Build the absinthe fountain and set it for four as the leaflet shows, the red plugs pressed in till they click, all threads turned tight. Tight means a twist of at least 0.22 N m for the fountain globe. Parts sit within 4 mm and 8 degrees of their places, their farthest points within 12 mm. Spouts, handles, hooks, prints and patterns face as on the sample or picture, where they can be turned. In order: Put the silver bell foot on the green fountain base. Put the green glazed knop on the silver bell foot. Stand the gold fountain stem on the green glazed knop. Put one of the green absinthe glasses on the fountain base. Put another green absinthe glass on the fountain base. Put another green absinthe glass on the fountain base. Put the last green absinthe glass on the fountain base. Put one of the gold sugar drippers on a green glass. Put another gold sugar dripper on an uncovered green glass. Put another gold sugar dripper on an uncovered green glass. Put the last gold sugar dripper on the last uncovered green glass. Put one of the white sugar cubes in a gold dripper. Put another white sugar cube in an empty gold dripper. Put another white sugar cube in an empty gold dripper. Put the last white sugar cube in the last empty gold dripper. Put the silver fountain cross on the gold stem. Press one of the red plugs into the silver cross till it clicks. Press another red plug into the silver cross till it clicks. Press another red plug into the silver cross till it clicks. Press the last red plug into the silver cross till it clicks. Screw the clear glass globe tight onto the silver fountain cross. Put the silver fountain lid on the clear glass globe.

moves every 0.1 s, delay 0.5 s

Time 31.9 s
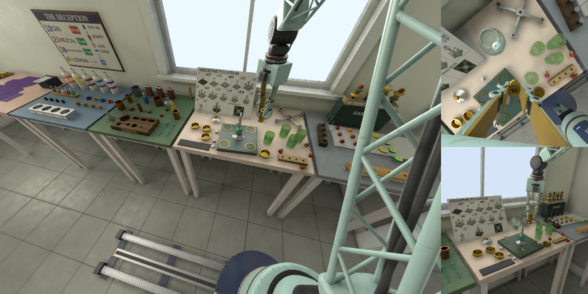C548 R554613419501600501552500414029e552462320

R475485495
R482501497
R491513500
R497514500
R500510500
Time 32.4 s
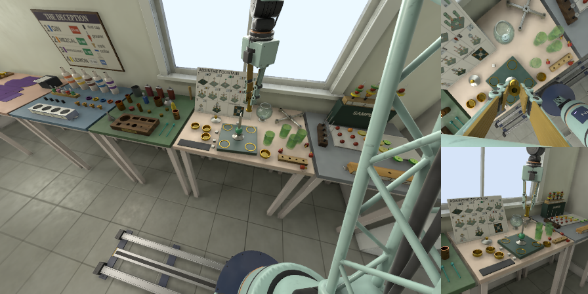C548 R533592415501600501552500414029e544456309

R500505500
R500502500
hold
hold
hold
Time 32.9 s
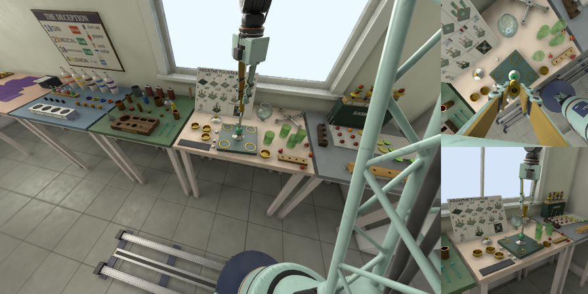C548 R525592414501600500552500414029e540456309

R500506500
R500512500
R500518500
R500520499
R500528500
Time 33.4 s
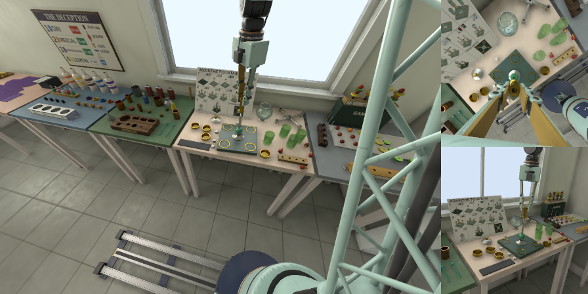C548 R525593414500600500552500414029e540456309

R500535500
R500542500
R500541500
R500533500
R500520500500500500517
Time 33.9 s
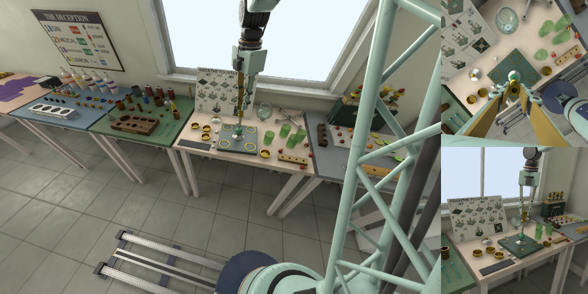C548 R525600414500600500552500414029e540458312

R500508499
hold
hold
hold
hold
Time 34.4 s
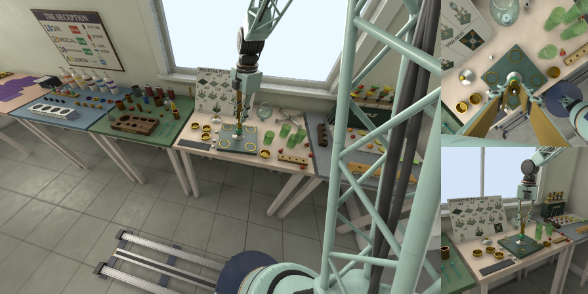C548 R525620414500600500552500414029e539463321

hold
hold
R500492500
R500481500
R501464500
R503455500
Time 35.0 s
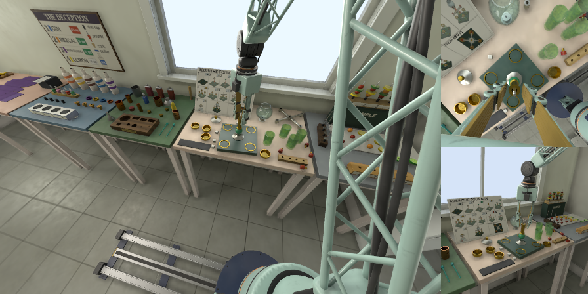C548 R525622414500600500552500414047e538464322

R513459498
R525473495500500500500
R540495493
R548511491499500500528
R550527492
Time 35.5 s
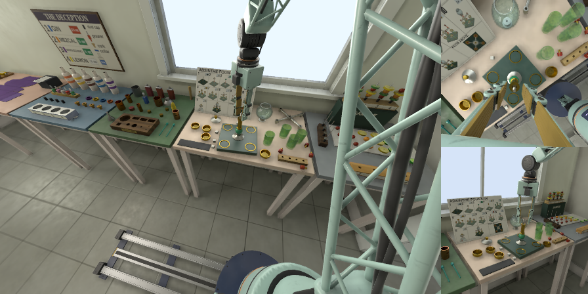C548 R525612414500600500552500414047e539462318

R547533491
R545536492
R544538492
R540538493
R533536494
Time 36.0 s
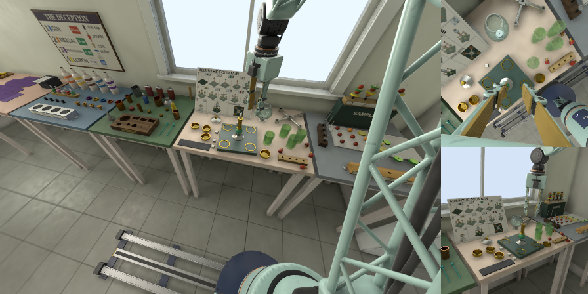C548 R542606411499600500552500414048e547457311

R521530496
R509522498
R502512499
R500507500
hold
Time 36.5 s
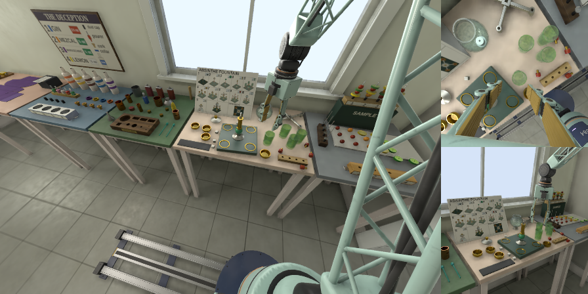C548 R564625407499600499552500414075e558461318

R499501500
hold
R500500500
R500501500
R500508500
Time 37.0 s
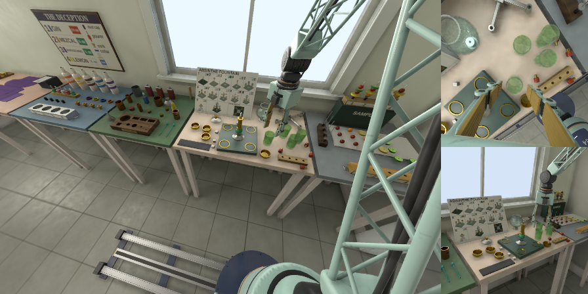C548 R568633406500600500552500414074e561465324

R500516500
R501521500
R501519500501500500477
R500513500
R500506500
hold
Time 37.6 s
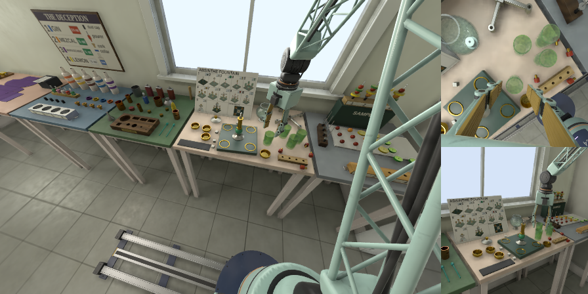C548 R568634406500600500552500414074e561465324

hold
hold
hold
R500500500500500500496
hold
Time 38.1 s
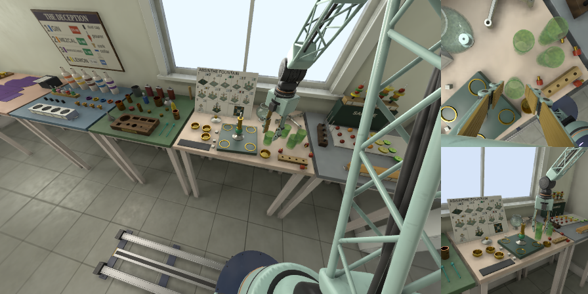C548 R569642406500600500552500414057e561468329

hold
R500493500
R500483500
R500467500
R499455500
R498447500
R496445502
R491447505
R484450509
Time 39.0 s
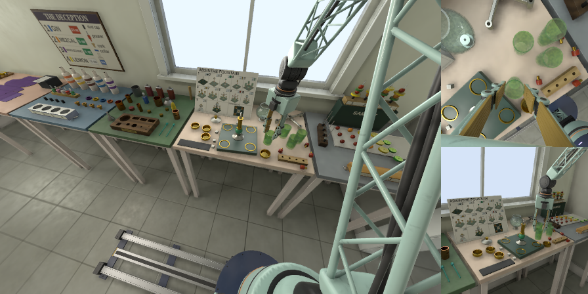C548 R569639406500600500552500414054e561467327

R474456514
R466463518
R458474521
R454482523
R451489525
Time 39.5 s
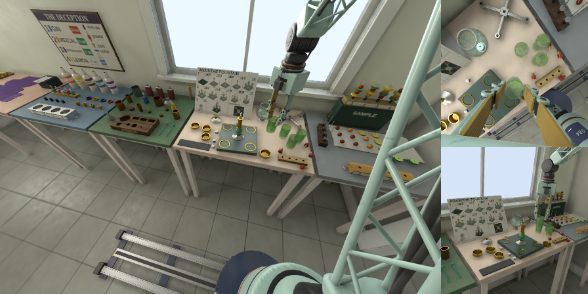C548 R567613407500600501552501414054e559457312

R451494525
R451497525
R451501525
R451507525
R454518524
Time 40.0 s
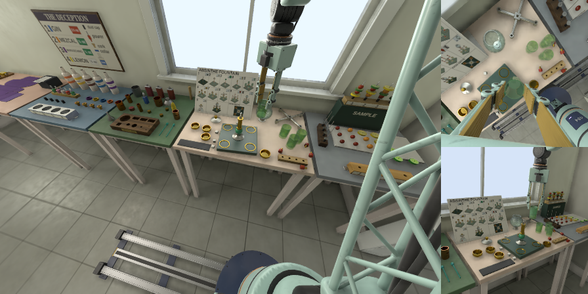C548 R549596415501600500552499414054e550456311

R462530520
R470541516
R481549510
R489553505
R496551502
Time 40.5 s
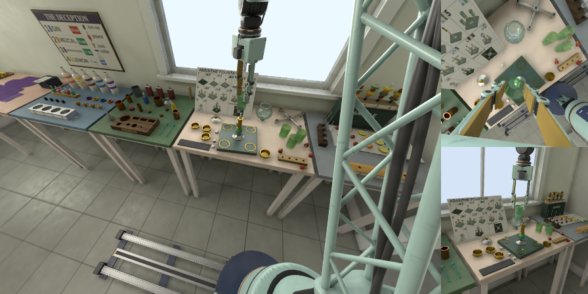C548 R523595428501600499552499414054e538463321

R499545501
R501533500
R501521499
R501511499
R501506500
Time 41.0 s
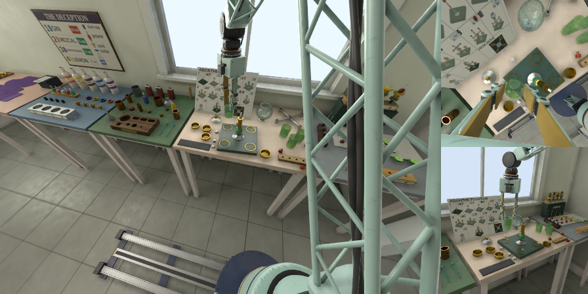C548 R509615435501600499552499414054e530474334

R500502500
hold
R500500500
hold
hold
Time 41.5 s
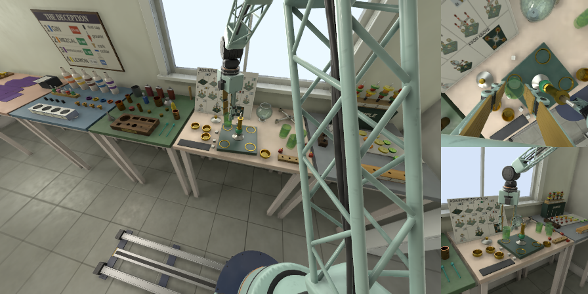C548 R509631435500600500552500414054e529479340

hold
R500504500
R500508500
R500510500
R500509500500500500514
R500505500
R500502500
hold
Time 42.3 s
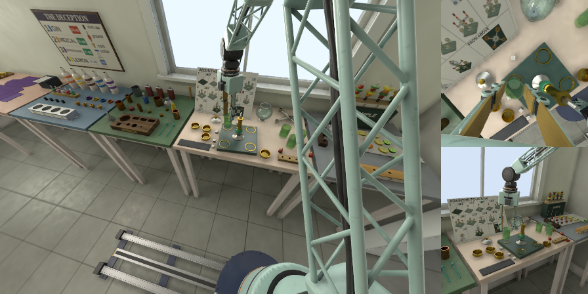C548 R509632435500600500552500414054e529480341

hold
hold
hold
hold
R500492500
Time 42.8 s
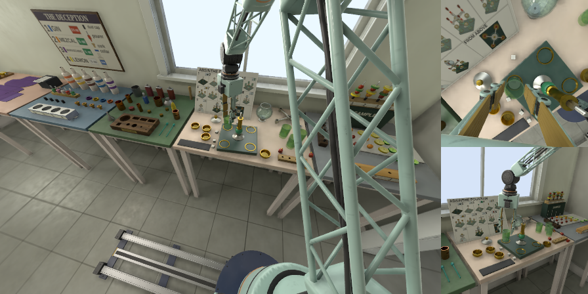C548 R509636435500600500552500414065e529481342

R500482500
R500466499
R502455499
R508448497499499500500
R516449495
R528457490499498500500
R538465485499497500500
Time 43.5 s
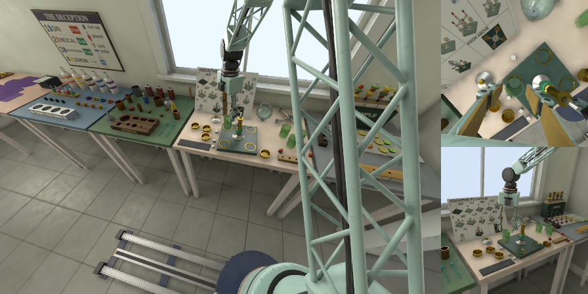C548 R509632435500600500552500414068e529480341

R545476482499496500500
R549486481499496500506
R552494480499496499500
R552501480499496499500
R551510481499496499500
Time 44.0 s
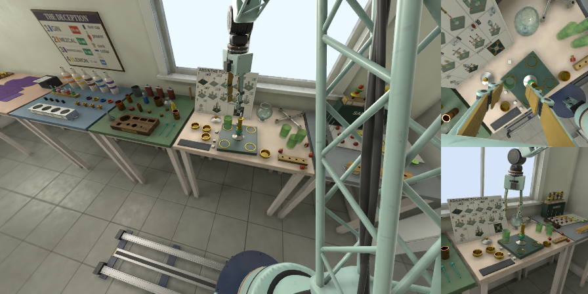C548 R518606432500600501554501416068e534469329

R550516481499496499500
R549521481499496498500
R548521481499496498500
R548521481499496498500
R549522481499496498500
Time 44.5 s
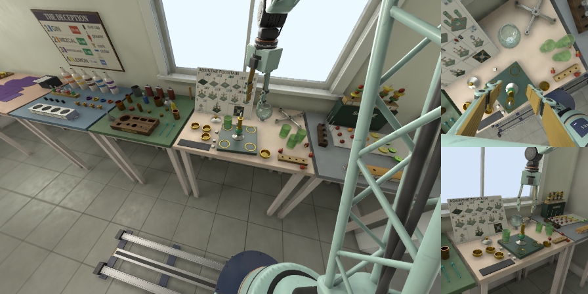C548 R543602422499600501560502420074e547461318

R549522481500497498500
R549522482500497499500
R548521481500496499500
R547522482499496498500
R542523483499497498500
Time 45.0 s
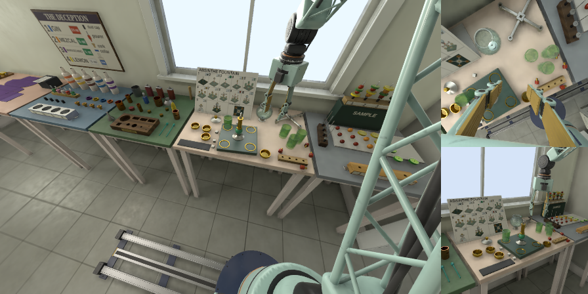C548 R569612412499600500566501425074e559460316

R535525487500497498500
R522522491
R509517497
R502512500
R500507500
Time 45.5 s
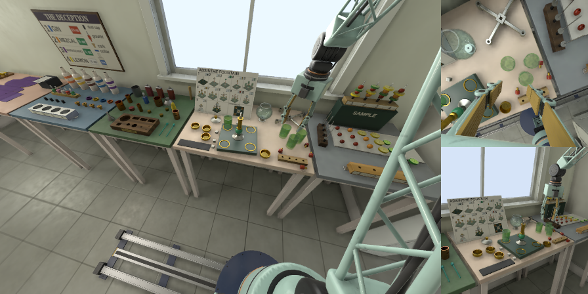C548 R594623403498600500571501429074e572461316

R500503500
hold
hold
hold
R500508500
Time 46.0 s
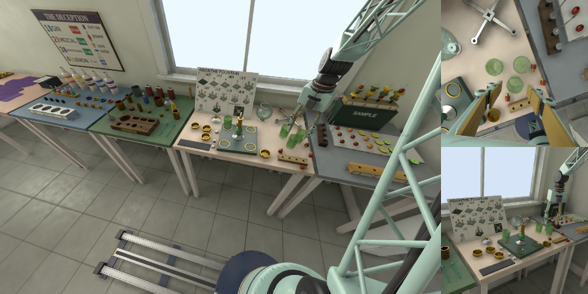C548 R602633400499600500572501431074e579464320

R500516500
R501521501
R500519500500500500477
R500513500
R500506500
hold
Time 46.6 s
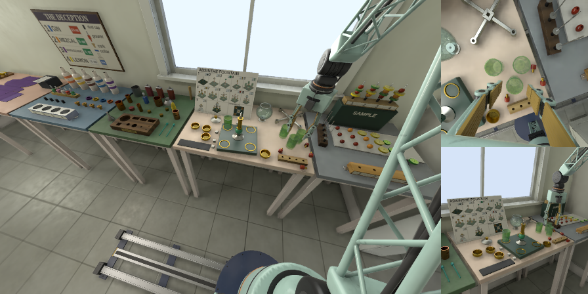C548 R602634400500600500572500431074e578465321

hold
hold
hold
R500500500500500500497
hold
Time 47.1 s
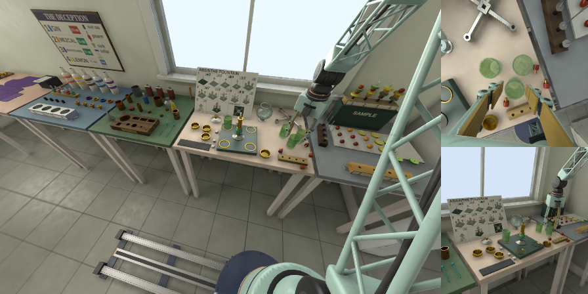C548 R602642400500600500572500431060e580469326

hold
R499493500
R496486500
R483480499
R469478500
R457475500
R452472499
R450472499
R450472500
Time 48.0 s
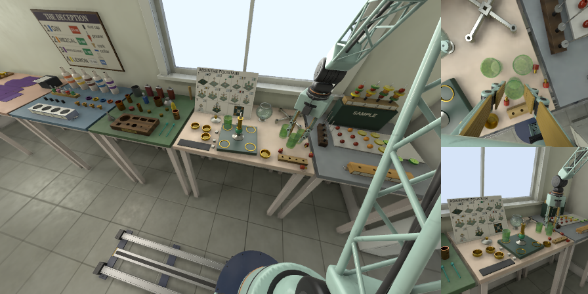C548 R601639400500600500572500431054e579467324

R450472500
R450471499
R450471499
R450472499
R449474500
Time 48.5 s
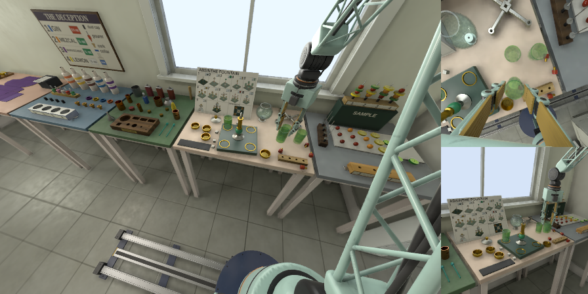C548 R583628399501600501572500431054e566460315

R448477500
R445486500
R444498500
R445511500
R447521500
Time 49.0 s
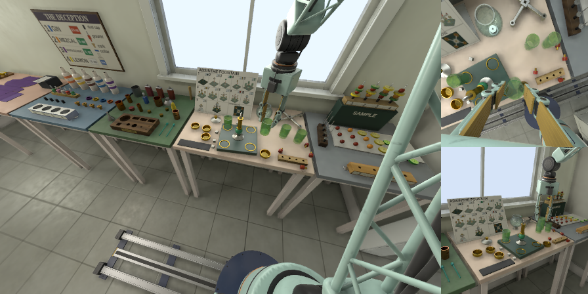C548 R557613399502600501572499431054e552454306

R451530500
R454534500
R462538500
R472539500500500502500
R485533500
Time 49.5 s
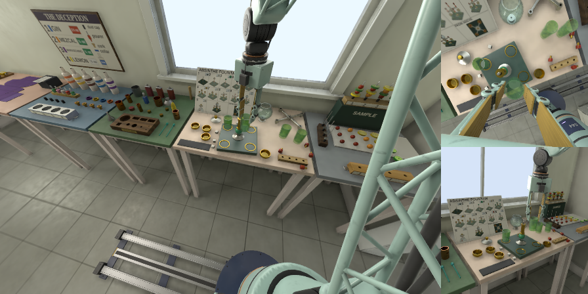C548 R526607398502600501572499431054e540453304

R494523500
R500513500
R501507501
hold
hold
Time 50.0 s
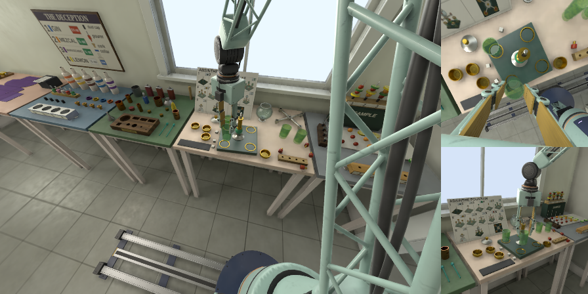C548 R506622398502600500572499431054e528460314

hold
R500504500
R500508500
R500511500
R500510500500500500514
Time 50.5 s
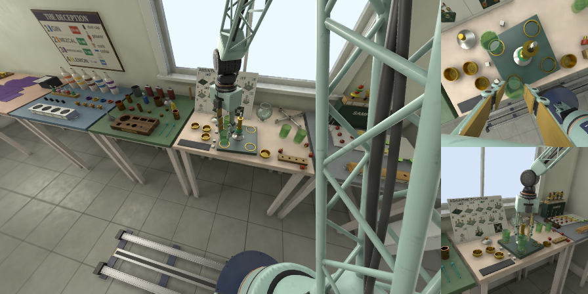C548 R503631398500600500572500431054e527463318

R500506501
hold
hold
hold
hold
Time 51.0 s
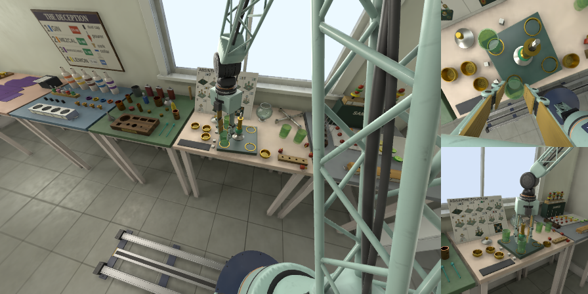C548 R503635398500600500572500431054e526464320

R500492499
R500483499
R500467500
R502456501
R507449502
R515450503500499500500
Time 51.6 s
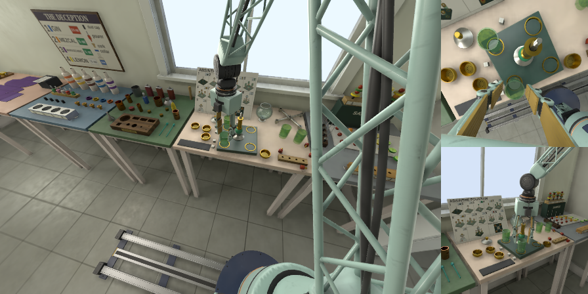C548 R503636399500600500572500431068e526465321

R527457507499497500500
R538464509499497500500
R546476513499497500500
R551484513499496499506
R554494514500495499500
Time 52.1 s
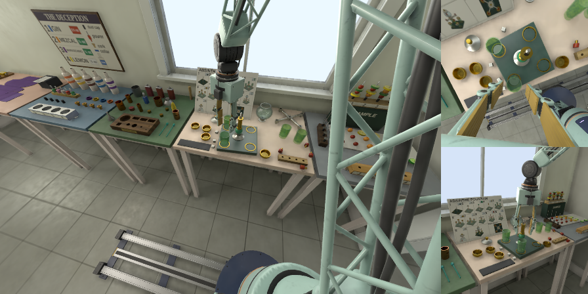C548 R505618399500600501572500431068e530458311

R555502513500496499500
R554511513500496498500
R552517513500496498500
R551521513500496498500
R552522512500496498500
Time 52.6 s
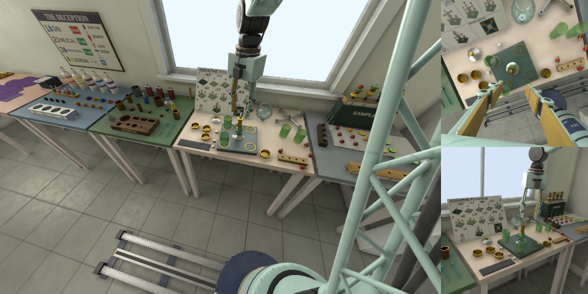C548 R524601404499600500576501435068e540454305

R551524513501496498500
R550524512501496498500
R550523512501496498500
R551523512501497498500
R551523513501497498500
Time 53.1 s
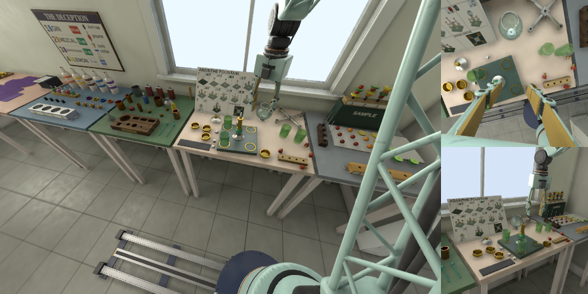C548 R551606410498600500581501441074e552457312

R550524512501496498500
R545526511501496498500
R537526509501497498500
R522524505
R510519502
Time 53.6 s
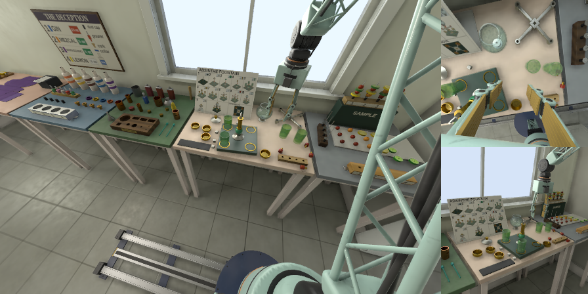C548 R576617416499600499585501447074e565464322

R503512500
R501508500
R500504500
hold
R500500500500500500500
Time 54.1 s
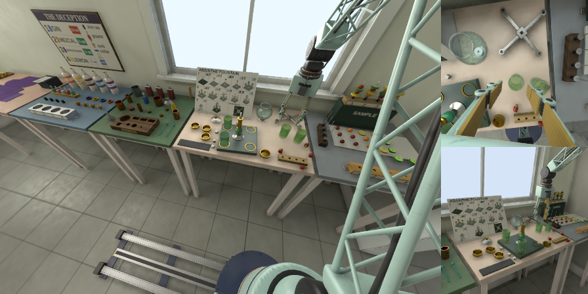C548 R596630421499600499587501451074e576472331

R500500500
R501502500
R501509500
R501516500
R500520500
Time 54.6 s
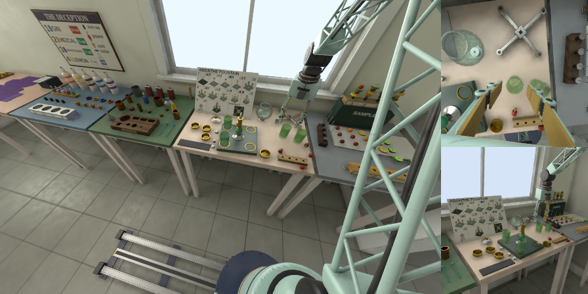C548 R597633422500600500587500451074e576473333

R500519500500500500477
R500513500
R500506500
R500500500
hold
hold
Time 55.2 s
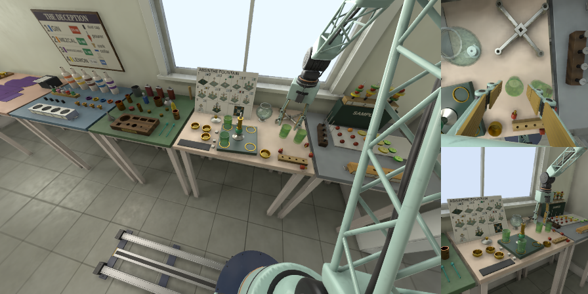C548 R597639422500600500587500451074e577476336

hold
hold
hold
R500492500
R497484499
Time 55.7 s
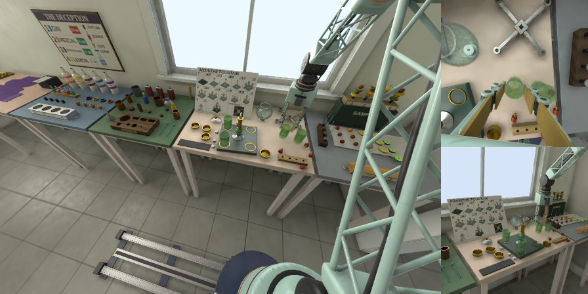C548 R597642422500600500587500451054e577477338

R487477493
R476478487
R462483480
R453490477
R449496474
R449496474
R450495474
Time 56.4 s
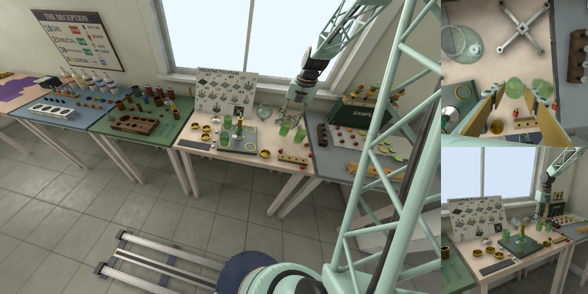C548 R594636420500600500587500451054e575474334

R449495474
R449495474
R450496475
R455496477
R463497481
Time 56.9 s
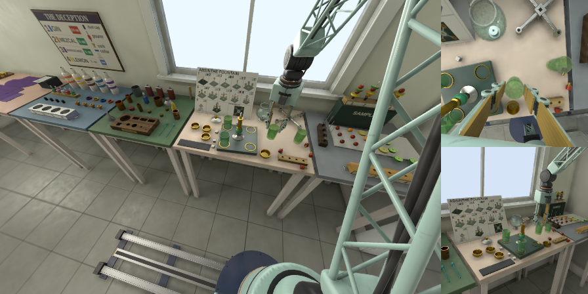C548 R569631407502600501587499451054e562465324

R477501488
R490507495
R498509499
R500506500
hold
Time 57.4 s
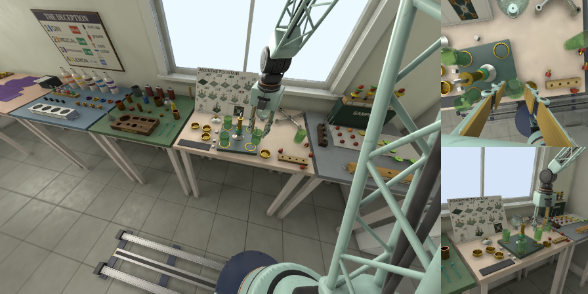C548 R545629395502600501587499451054e549458314

hold
hold
R500504500
R500508500
R500510501
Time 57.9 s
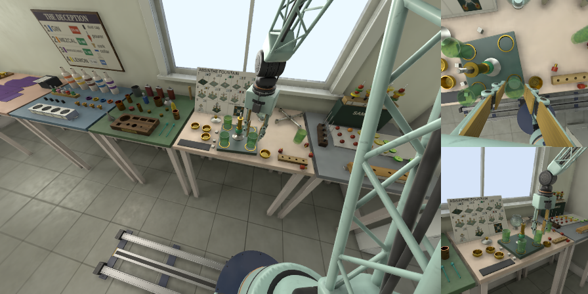C548 R540632392500600500587500451054e546459314

R500509500500500500514
R500506500
hold
hold
hold
hold
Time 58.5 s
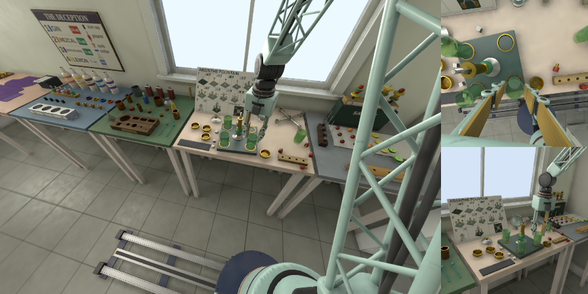C548 R540634392500600500587500451054e546460316

R500492500
R502481501
R508466502
R517459504
R532467507
R546483511
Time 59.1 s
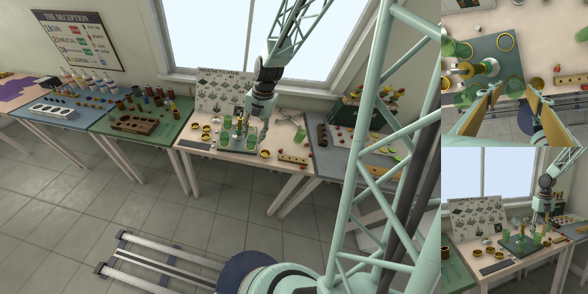C548 R540636392500600500587500451069e546460317

R554500513
R556508513500500499506
R556514513
R557515513
R557514513
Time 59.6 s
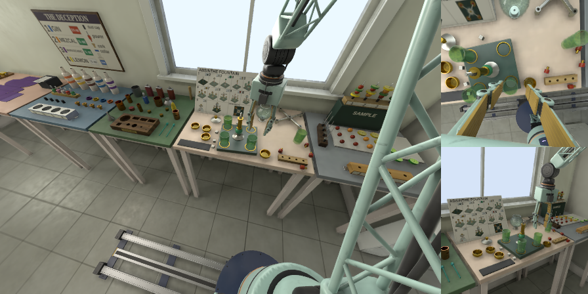C548 R547620394500600501587500452068e550455308

R557514513
R557514512
R556514513
R554514512
R549512511
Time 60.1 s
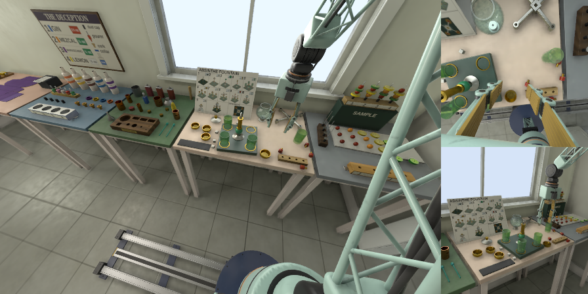C548 R575623401499600500587501452074e564459315

R537510508
R524506506
R513504503
R507502501
R503501501
